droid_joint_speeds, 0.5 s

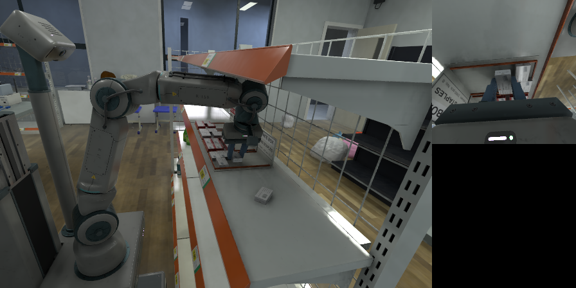R joints -24 11 -38 84 28 93 76, 502 26 994, 0 38 -92, -100 0 0, 30. Torso joints 257. Base. Camera 290 -560 1280, 22 90 -38, 98 -21 5

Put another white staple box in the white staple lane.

[-0.01, -0.01, 0.01, 0.07, 0.00, -0.07, -0.01, 0.82, 0.000, 0.000, 0.000, 0.000]
